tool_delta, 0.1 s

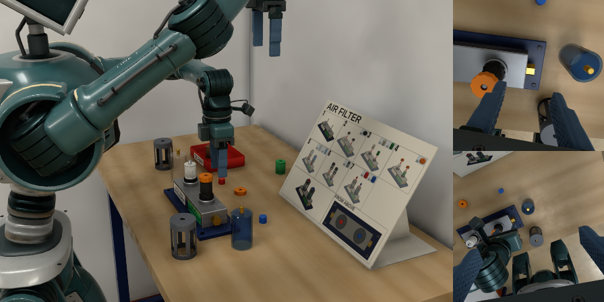R 79 197 1115, 0 100 0, 22 0 -98, 110. L -26 503 1192, 0 100 0, 30 0 -95, 50. Base. Camera 674, -1 36 93, 100 1 0

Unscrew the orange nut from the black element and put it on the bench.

R500500500 L485456509500499553500 B500500500
